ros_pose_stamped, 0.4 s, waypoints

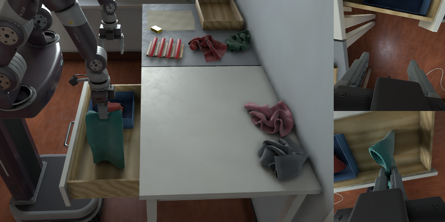R 340 -187 267, -1 -3 -100, 0 -100 3, 10. L 329 289 235, -2 -1 -100, -100 2 2, 80. Base. Camera 507 -994 1015, 5 74 -67, 100 -5 2
right_pose: {position: {x: 0.3400, y: -0.1865, z: 0.2675}, orientation: {x: 1.000, y: -0.001, z: -0.004, w: 0.013}}
right_gripper: {position: 0.0105}
left_pose: {position: {x: 0.3286, y: 0.2893, z: 0.2354}, orientation: {x: 0.701, y: -0.713, z: -0.003, w: 0.009}}
left_gripper: {position: 0.0797}
base: {forward: 0.0000, left: 0.0000, turn_left: 0.000}

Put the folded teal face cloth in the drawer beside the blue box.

right_pose: {position: {x: 0.3422, y: -0.0622, z: 0.1641}, orientation: {x: 0.999, y: -0.001, z: -0.001, w: 0.051}}
right_gripper: {position: 0.0064}
left_pose: {position: {x: 0.3286, y: 0.2899, z: 0.2352}, orientation: {x: 0.701, y: -0.713, z: -0.002, w: 0.009}}
base: {forward: -0.0002, left: 0.0000, turn_left: 0.000}
